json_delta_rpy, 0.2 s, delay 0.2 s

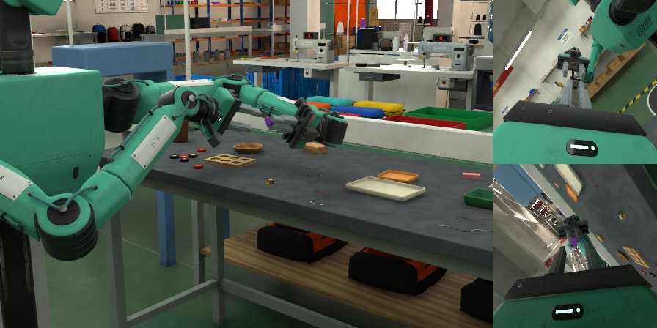R 419 386 199, 17 95 -27, -54 -14 -83, 36. L 430 459 183, -17 -96 21, -52 -9 -85, 10. Camera 1403 -721 458, -65 72 -24, 74 67 -1

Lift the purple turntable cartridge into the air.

{"left": {"position": {"x": -0.8, "y": -4.5, "z": 0.7}, "grip": 0.00}}
